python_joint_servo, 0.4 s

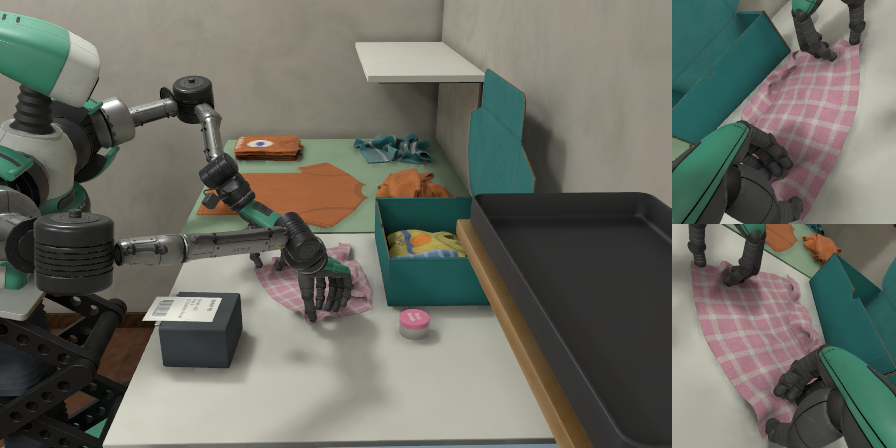R joints 112 48 -107 85 118 -47 -38, 610 -152 816, 0 1 -100, 46 89 1, 26, tips 14 24 124, 21 63 126, 4 67 125, -12 65 122, -27 67 109. L joints 117 39 -110 120 54 -63 79, 513 40 815, 0 0 -100, -97 23 -1, 30, tips 14 -22 124, 21 -67 125, 4 -67 125, -12 -67 121, -28 -71 110. Torso joints 145. Base. Camera 597 -1155 1418, 4 92 -40, 100 -5 0
right.servo_j([1.955, 0.841, -1.863, 1.492, 2.063, -0.819, -0.655])
right.gripper.move(0.026)
right.move_thumb(0.014, 0.024, 0.124)
right.move_index(0.021, 0.063, 0.126)
right.move_middle(0.004, 0.067, 0.125)
right.move_ring(-0.012, 0.065, 0.122)
right.move_little(-0.027, 0.067, 0.109)
left.servo_j([2.043, 0.687, -1.913, 2.094, 0.949, -1.103, 1.385])
left.gripper.move(0.030)
left.move_thumb(0.014, -0.022, 0.124)
left.move_index(0.021, -0.067, 0.125)
left.move_middle(0.004, -0.067, 0.125)
left.move_ring(-0.012, -0.067, 0.121)
left.move_little(-0.028, -0.071, 0.110)
torso.move(0.145)
base.move(0.000, 0.000, 0.000)

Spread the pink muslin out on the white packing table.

right.servo_j([1.951, 0.837, -1.864, 1.498, 2.058, -0.809, -0.647])
right.gripper.move(0.012)
right.move_thumb(0.015, 0.032, 0.124)
right.move_index(0.021, 0.053, 0.125)
right.move_middle(0.004, 0.060, 0.125)
right.move_ring(-0.012, 0.057, 0.122)
right.move_little(-0.028, 0.059, 0.109)
left.servo_j([2.034, 0.670, -1.913, 2.078, 0.944, -1.100, 1.389])
left.gripper.move(0.018)
left.move_thumb(0.015, -0.029, 0.124)
left.move_index(0.021, -0.061, 0.125)
left.move_middle(0.004, -0.060, 0.125)
left.move_ring(-0.012, -0.061, 0.121)
left.move_little(-0.028, -0.062, 0.110)
